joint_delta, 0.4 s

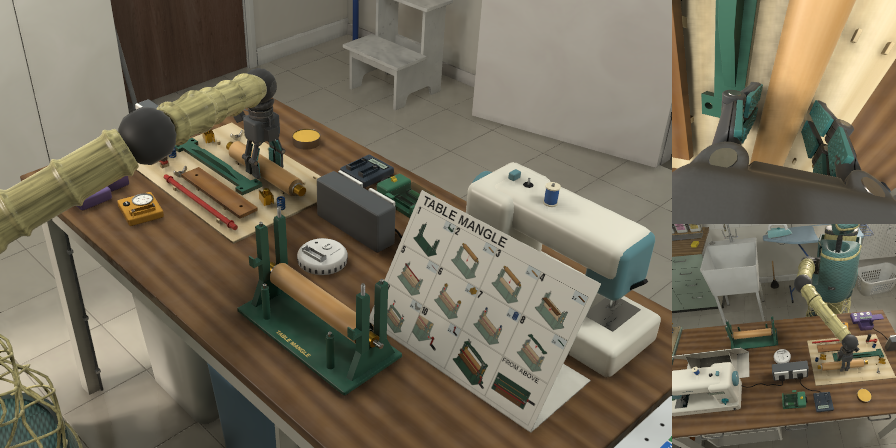R joints 112 -1 56 58 -53 -76 119, 897 147 41, 0 0 -100, 95 32 0, 64. Torso joints 446. Base. Camera 345 -1745 1204, 30 76 -57, 93 -38 -1

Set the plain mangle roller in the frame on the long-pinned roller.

R500500500500501499500475 B500500500
